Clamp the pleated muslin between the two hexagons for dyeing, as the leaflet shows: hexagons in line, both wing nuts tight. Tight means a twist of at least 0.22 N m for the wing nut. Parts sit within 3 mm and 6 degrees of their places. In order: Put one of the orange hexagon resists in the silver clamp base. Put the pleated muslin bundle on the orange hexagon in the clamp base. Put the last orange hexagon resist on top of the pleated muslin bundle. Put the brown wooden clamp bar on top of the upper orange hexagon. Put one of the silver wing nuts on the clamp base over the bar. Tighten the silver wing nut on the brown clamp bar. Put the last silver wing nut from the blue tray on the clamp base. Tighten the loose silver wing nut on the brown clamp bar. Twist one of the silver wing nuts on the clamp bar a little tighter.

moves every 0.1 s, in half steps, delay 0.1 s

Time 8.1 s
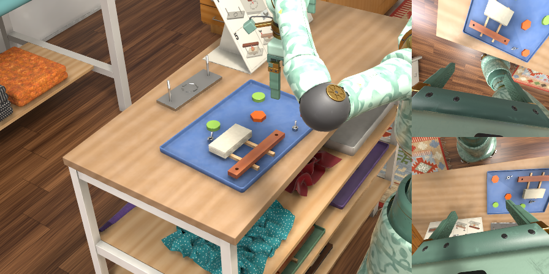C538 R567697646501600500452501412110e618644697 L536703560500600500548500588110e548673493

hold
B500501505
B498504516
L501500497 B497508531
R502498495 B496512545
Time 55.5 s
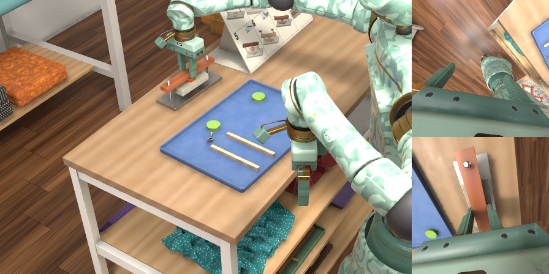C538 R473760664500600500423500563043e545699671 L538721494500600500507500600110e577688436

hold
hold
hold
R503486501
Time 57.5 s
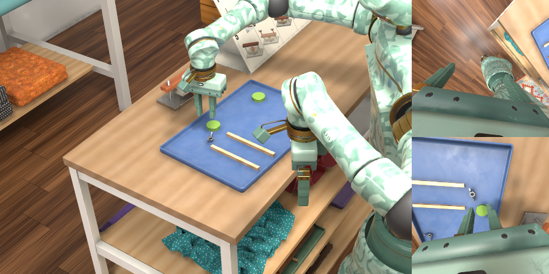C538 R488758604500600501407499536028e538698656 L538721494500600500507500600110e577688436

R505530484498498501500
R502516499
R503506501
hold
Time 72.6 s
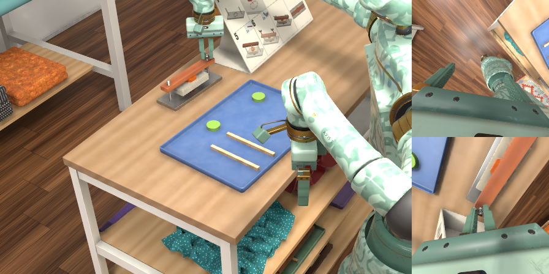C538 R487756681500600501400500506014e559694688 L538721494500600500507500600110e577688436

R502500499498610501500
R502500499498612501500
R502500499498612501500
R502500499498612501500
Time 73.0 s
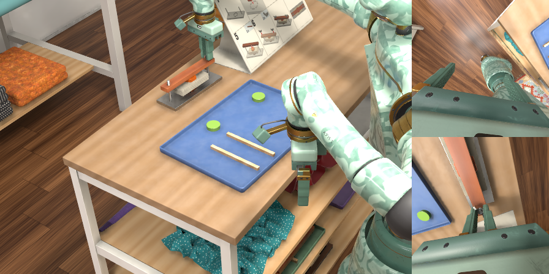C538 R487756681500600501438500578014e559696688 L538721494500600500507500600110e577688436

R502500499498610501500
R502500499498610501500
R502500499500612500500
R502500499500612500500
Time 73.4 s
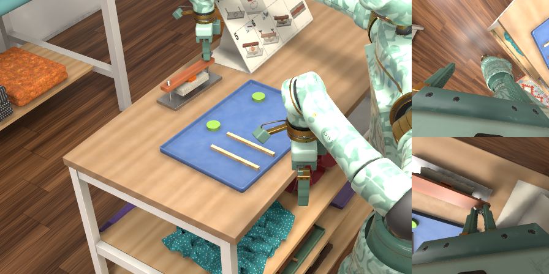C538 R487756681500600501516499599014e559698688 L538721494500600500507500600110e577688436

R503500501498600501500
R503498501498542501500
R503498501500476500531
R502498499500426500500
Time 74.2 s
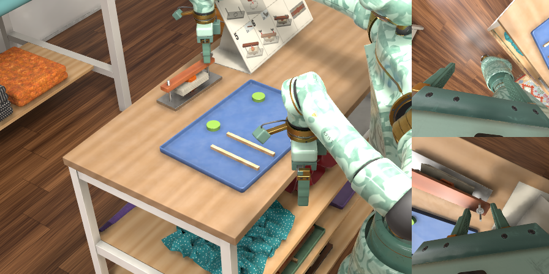C538 R487756681500600500490500600045e559698688 L538721494500600500507500600110e577688436

R503498501502390499500
R502498499502390499500
R500498500500388500500
R500498500500388500500
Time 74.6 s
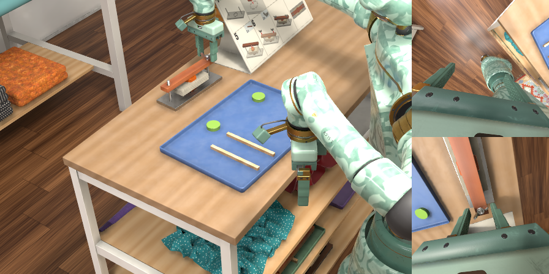C538 R487756681500600501419499559045e559696688 L538721494500600500507500600110e577688436

R500498500500390500500
R500498500500388500500
R500498500500390500500
R503500501502388499500
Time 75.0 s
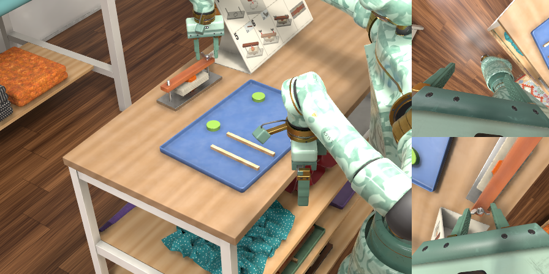C538 R487756681500600500402500479045e559695688 L538721494500600500507500600110e577688436

R502500499502402499460
R500498500500460500460
R500498500500526500473
R500498500500574500500
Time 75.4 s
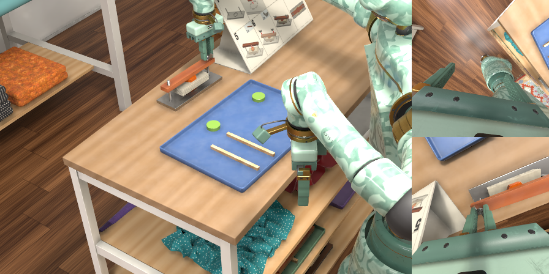C538 R487756681500600501423501437014e559694688 L538721494500600500507500600110e577688436

R500498500498600501500
R500498500498610501500
R502498499500612500500
R502498499500612500500
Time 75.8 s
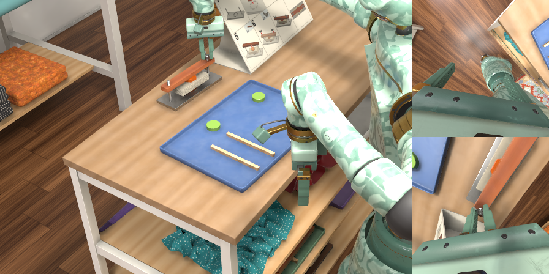C538 R487756681501600501400500506014e559695688 L538721494500600500507500600110e577688436

R502498499498612501500
R503498501498610501500
R503498501500612500500
R502498499500610500500
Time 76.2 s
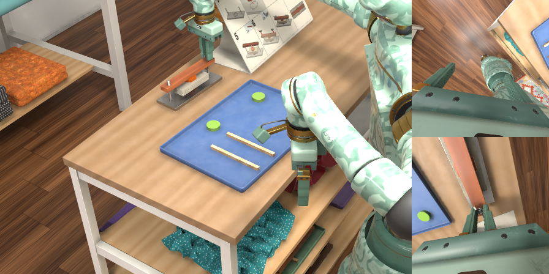C538 R487756681500600501438500578014e559696688 L538721494500600500507500600110e577688436

R502498499500610500500
R502498499500612500500
R502498499498612501500
R502498499498610501500
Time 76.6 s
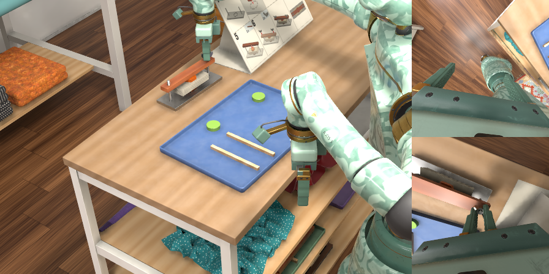C538 R487756681500600501517499599014e559698688 L538721494500600500507500600110e577688436

R502498499500602500500
R502498499500564500500
R502498499500524500500
hold
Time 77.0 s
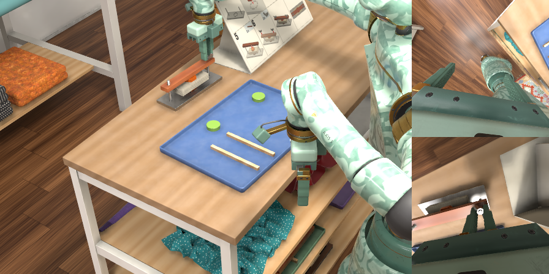C538 R487756681500600501569499572014e559700688 L538721494500600500507500600110e577688436

hold
R502498499500476500531
R502496499500450500500
R503498501500422500500
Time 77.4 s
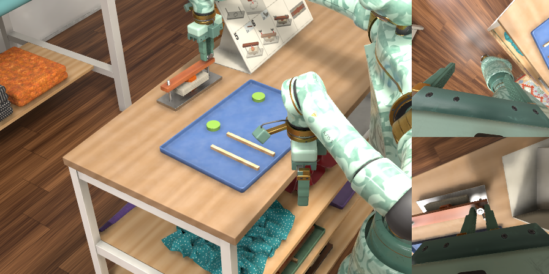C538 R487756681500600501560499580035e559700688 L538721494500600500507500600110e577688436

R501498502500400500500
R500498500500390500500
R500498500500390500500
R500498500500390500500
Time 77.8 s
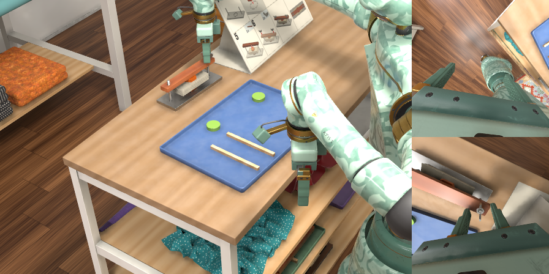C538 R487756681500600501490499599045e559698688 L538721494500600500507500600110e577688436

R502498499500390500500
R502500499500390500500
R501500502501390502500
R500498500500388500500
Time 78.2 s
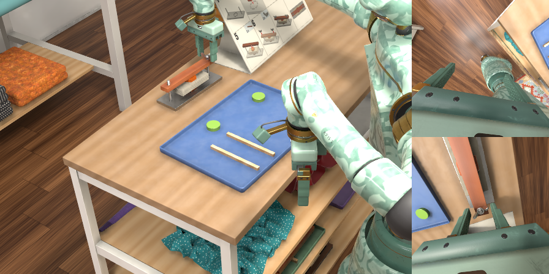C538 R487756681500600501420500559045e559696688 L538721494500600500507500600110e577688436

R502498499502390499500
R500498500500388500500
R500498500500390500500
R501498502500388500500
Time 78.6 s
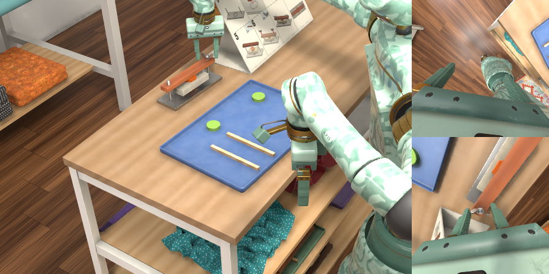C538 R487756681500600500402500480045e559695688 L538721494500600500507500600110e577688436

R502500499500400500460
R502500499500458500460
R502498499500526500476
R500498500500574500500
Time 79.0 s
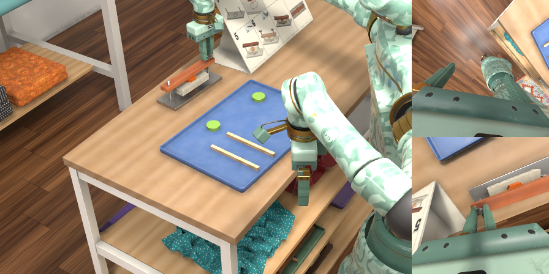C538 R487756681500600500423500437014e559694688 L538721494500600500507500600110e577688436

R500498500500600500500
R500498500500610500500
R500498500500612500500
R502498499498612501500
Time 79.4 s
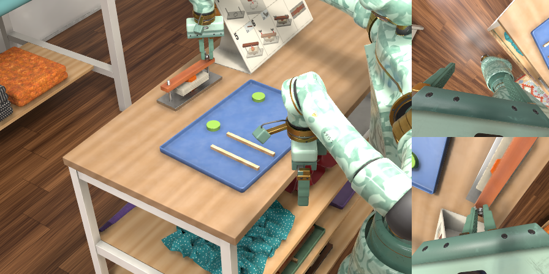C538 R487756681500600501400500495014e559695688 L538721494500600500507500600110e577688436

R503498501498612501500
R503498501498612501500
R502498499500612500500
R502498499500610500500
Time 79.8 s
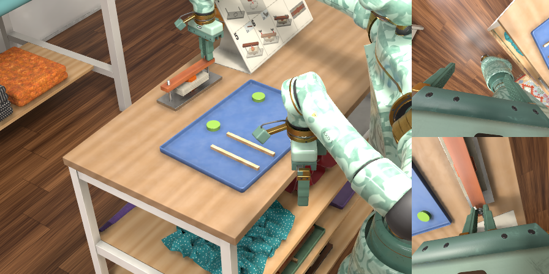C538 R487756681500600501438500579014e559697688 L538721494500600500507500600110e577688436

R502498499498610501500
R502498499498610501500
R503498501498610501500
R502496499500610500500
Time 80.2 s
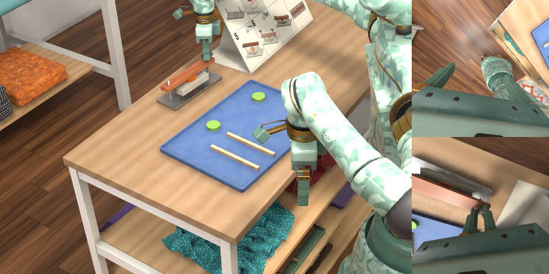C538 R487756681500600501517499599014e559698688 L538721494500600500507500600110e577688436

R502496499500600500500
R502496499500542500500
R502496499500474500531
R502496499500426500500
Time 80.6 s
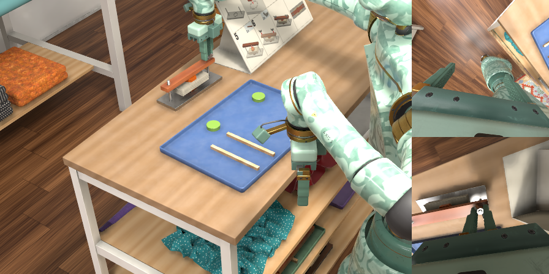C538 R487756681500600501560499580015e559700688 L538721494500600500507500600110e577688436

R502498499500402500500
R501500502500392500500
R500500500500388500500
R500498500502388499500
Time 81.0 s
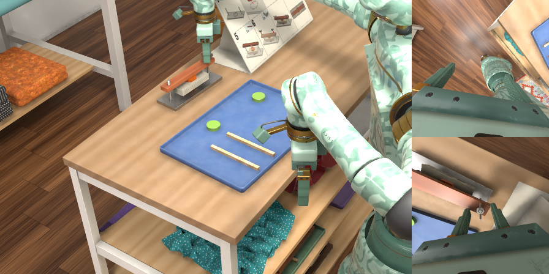C538 R487756681500600501502499600045e560698688 L538721494500600500507500600110e577688436

R502498499502388499500
R503500501500388500500
R501498502500388500500
R500498500500390500500
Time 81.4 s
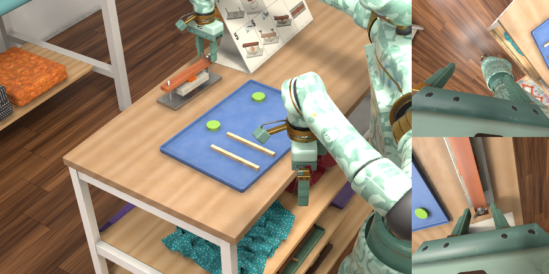C538 R488756681500600501420500559045e559696688 L538721494500600500507500600110e577688436

R502498499500388500500
R500498500500390500500
R500498500500390500500
R502500499502390499500
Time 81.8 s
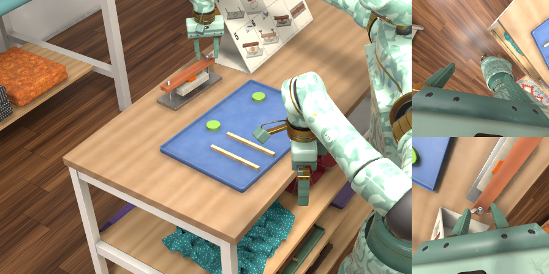C538 R487756681500600500402500480045e559695688 L538721494500600500507500600110e577688436

R502500499502400499460
R500498500500460500460
R500498500500526500460
R502498499500574500485
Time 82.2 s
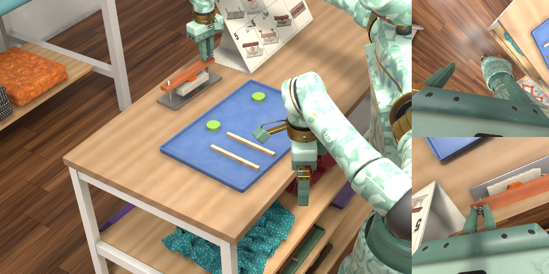C538 R487756681500600501422501437014e559694688 L538721494500600500507500600110e577688436

R502498499498600501500
R502498499498610501500
R502498499500612500500
R502498499500610500500
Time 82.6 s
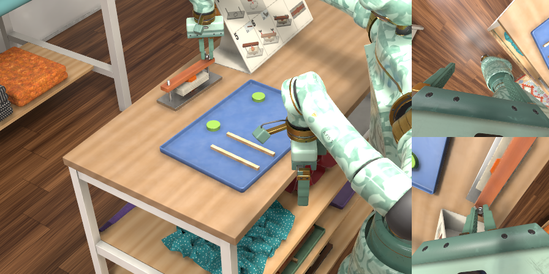C538 R487756681500600501400500506014e559695688 L538721494500600500507500600110e577688436

R502498499498610501500
R502498499498612501500
R502498499498612501500
R502498499498610501500
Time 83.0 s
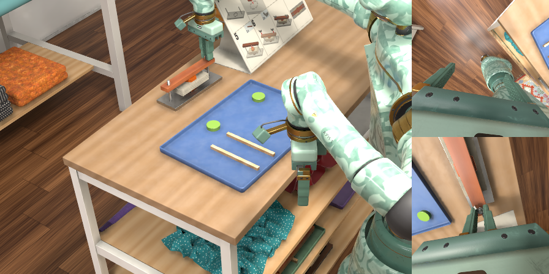C538 R487756681500600501438500578014e559697688 L538721494500600500507500600110e577688436

R502498499500610500500
R502498499500610500500
R502498499498610501500
R502498499498610501500
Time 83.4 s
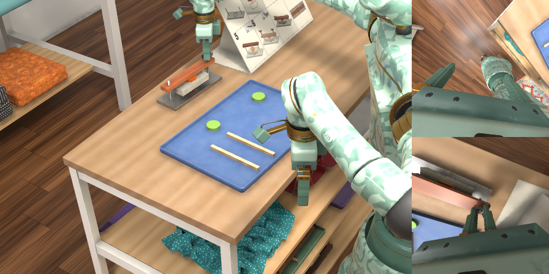C538 R487756681500600501516499599014e559698688 L538721494500600500507500600110e577688436

R502498499498604501500
R500498500500564500500
R500498500500524500500
hold
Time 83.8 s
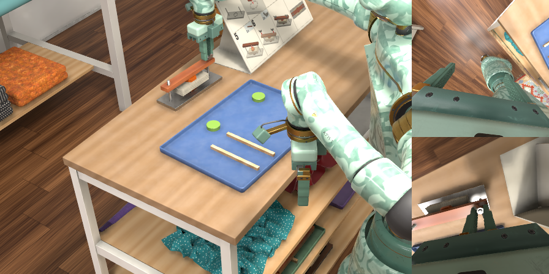C538 R487756681500600501569499572014e559700688 L538721494500600500507500600110e577688436

hold
R503498501500476500531
R503498501500448500500
R500498500500420500500
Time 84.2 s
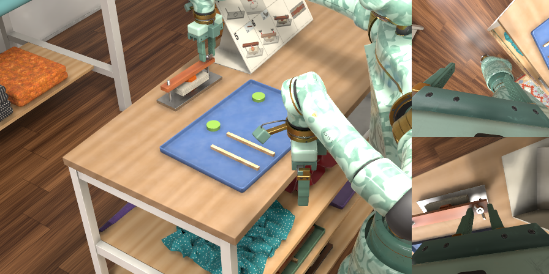C538 R488756681500600501560499580045e560700689 L538721494500600500507500600110e577688436

R500498500500400500500
R500498500502392499500
R502500499502390499500
R502500499500390500500
